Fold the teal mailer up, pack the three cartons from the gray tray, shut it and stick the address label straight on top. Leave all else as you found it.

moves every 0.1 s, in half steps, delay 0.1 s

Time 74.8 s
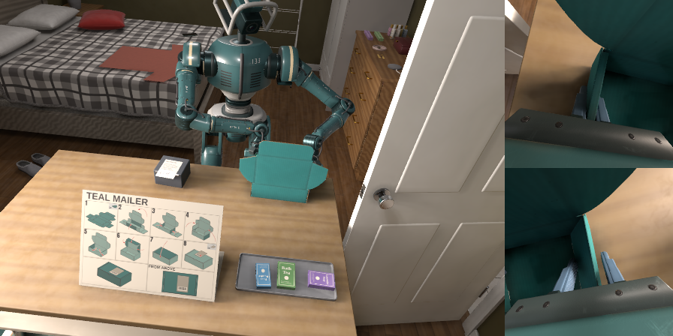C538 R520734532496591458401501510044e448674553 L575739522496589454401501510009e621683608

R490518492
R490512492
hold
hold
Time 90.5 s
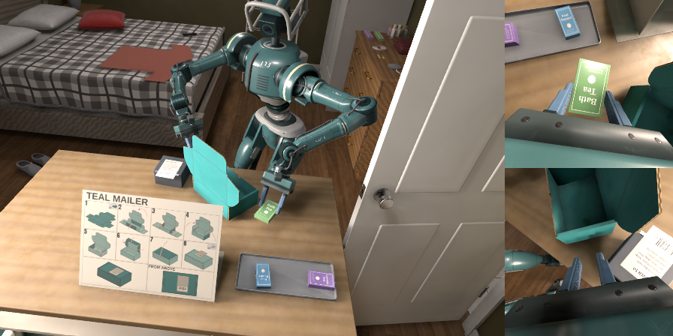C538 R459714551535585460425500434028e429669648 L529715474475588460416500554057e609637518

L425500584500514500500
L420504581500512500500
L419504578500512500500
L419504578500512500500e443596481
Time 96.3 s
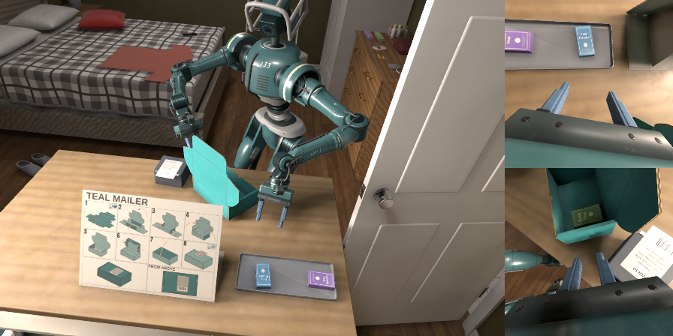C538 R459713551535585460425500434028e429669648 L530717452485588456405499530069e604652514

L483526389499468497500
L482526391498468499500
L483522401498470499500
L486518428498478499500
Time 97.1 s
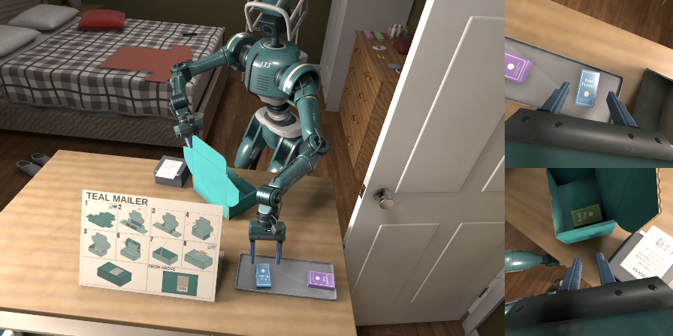C538 R459714551535585460425500434028e429669648 L526724421501588453400500498069e569673508

hold
L498500499
L498502499500500500492
L498516499
L500534500
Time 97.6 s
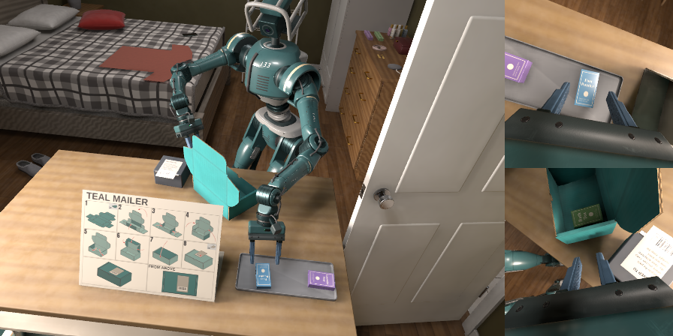C538 R459714551535585460425500434028e429669648 L526724421501588453400500498064e569673508

L500556500
L500566500
L499556502
L500532500
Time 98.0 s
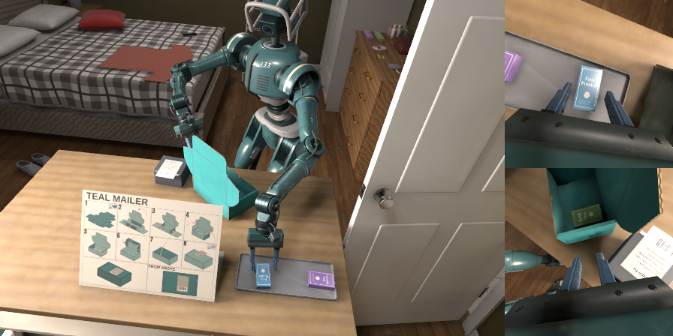C538 R459714551535585460425500434028e429669648 L526734421501588453400500498061e566676509

L500512500
hold
hold
hold
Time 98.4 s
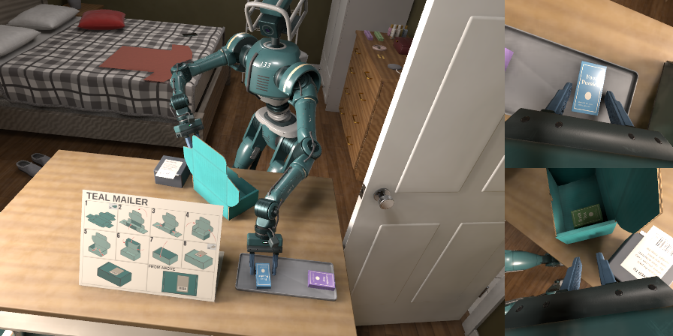C538 R459714551535585460425500434028e429669648 L526739421501588453400500498061e564678510

L500500500500500500497
hold
L500500500500500500497
hold
L500500500500500500497
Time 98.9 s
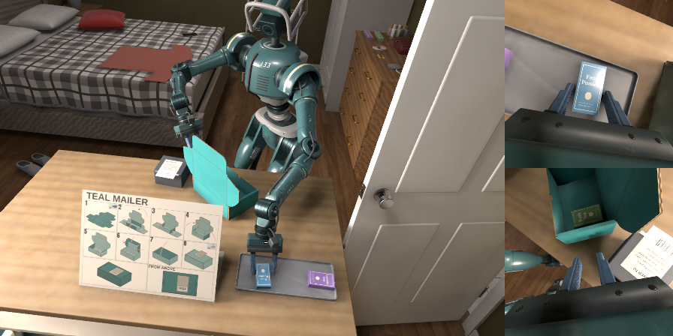C538 R459714551535585460425500434028e429669648 L526739421501588453400500498056e564678510

hold
L500500500500500500497
hold
L500500500500500500497
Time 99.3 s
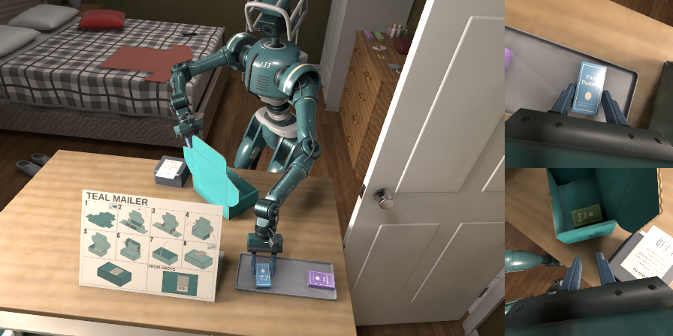C538 R459714551535585460425500434028e429669648 L526739421501588453400500498050e564678510

hold
L500500500500500500497
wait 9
L502486501
L501470503
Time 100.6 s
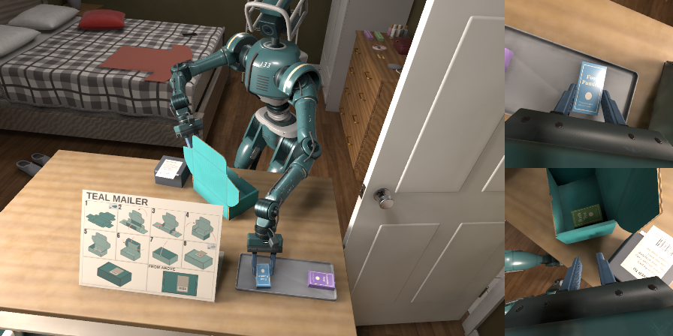C538 R459714551535585460425500434028e429669648 L526738421501588453400500498045e565677510

L502444511500504500500
L502430524500510500500
L510436552500518500500
L515458581500526500500e613462509
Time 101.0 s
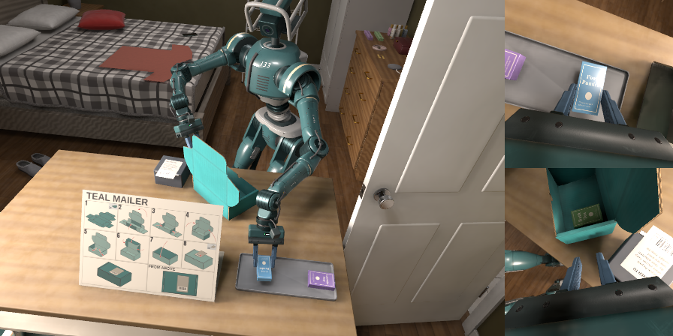C538 R459714551535585460425500434028e429669648 L526728423499588453400500501045e572675509

L517470601502532501500e619442515
L516474609502536501500
L515474611502538501500
L515474613502538501500
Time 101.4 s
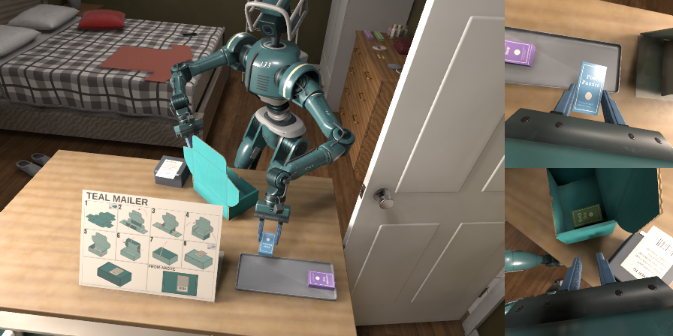C538 R459714551535585460425500434028e429669648 L529721442489588454403500523045e595664512

L506476614503536499500
L495480616503536499500
L475486612502532501500
L458490606502530501500
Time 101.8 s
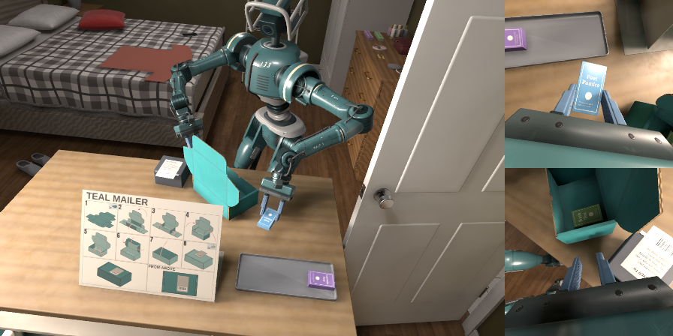C538 R459714551535585460425500434028e430669648 L530716466478588458412501547045e607642517

L438498597502524501500
L424502586502520501500
L416506581502518501500
L414506579500518500500
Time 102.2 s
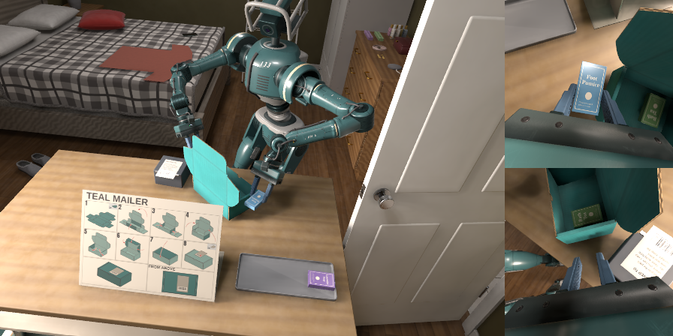C538 R459714551535585460425500434028e429669648 L519715486471588463422500562045e606645516

L414506579500518500500
L418504576499516502500e429598491
L433504562499512502500e437570493
L454502542500508500500
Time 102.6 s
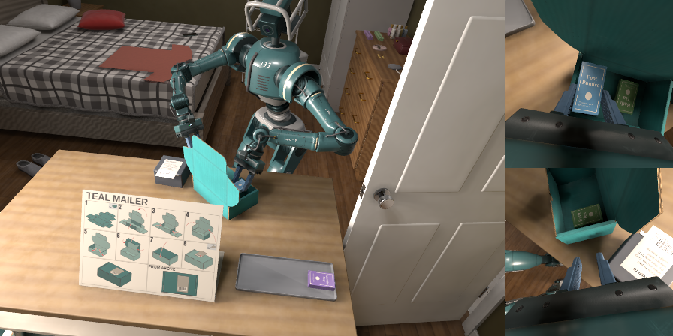C538 R459714551535585460425500434028e429669648 L501716503467588467430500572045e594668513

L476502521502506501500
hold
hold
hold
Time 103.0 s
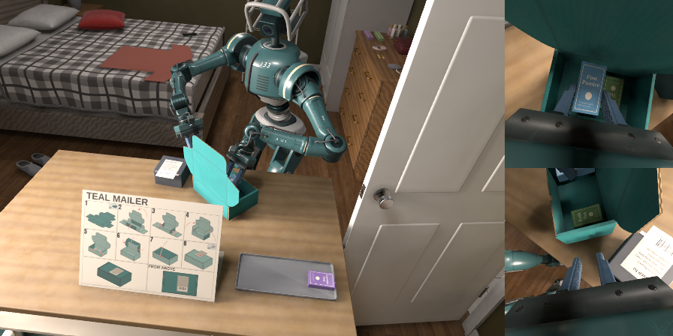C538 R459714551535585460425500434028e429669648 L495716508465588469433500575045e588674513

L501518503
L503540505
L503570505500502500500
L501586503
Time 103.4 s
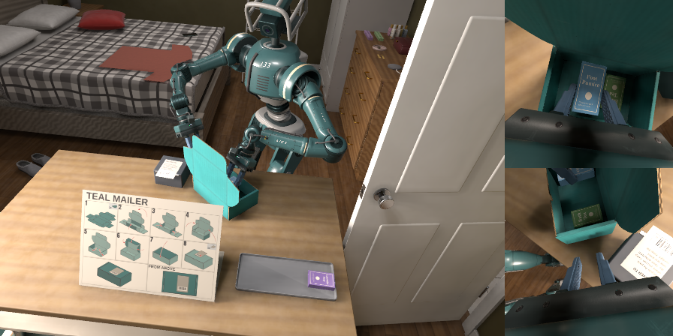C538 R459714551535585460425500434028e429669648 L495720509465588469433500575045e588675513

L501584503
L502566501
L502542501
L500522500
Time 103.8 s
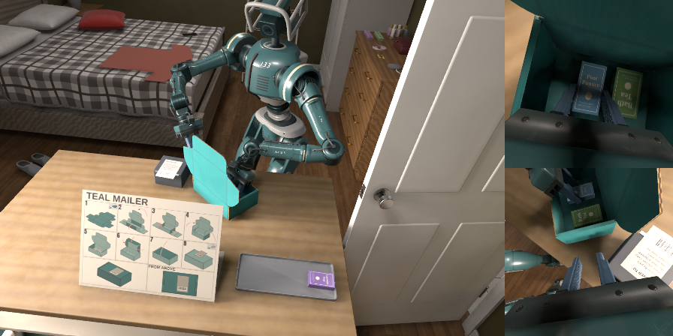C538 R459714551535585460425500434028e429669648 L495737509465588469434500575045e589681516

hold
L500504500
hold
hold
L500500500500500500500
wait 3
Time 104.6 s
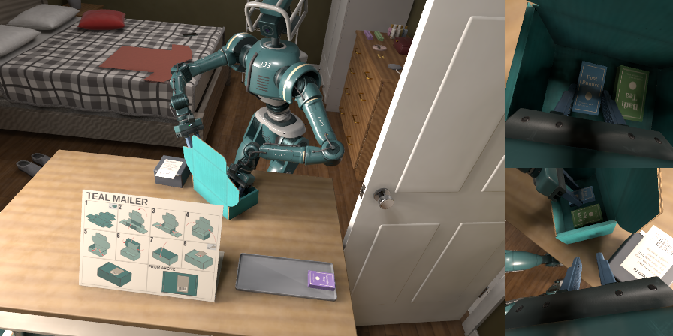C538 R459714551535585460425500434028e429669648 L495739509464588469434500575045e589682517

L500500500500500500531
hold
hold
hold
hold
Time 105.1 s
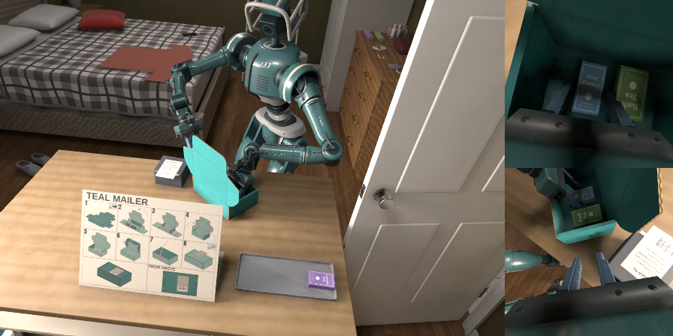C538 R459714551535585460425500434028e429669648 L495739509464588469434500575066e589682517

hold
L500494500
L500478500
L498452499
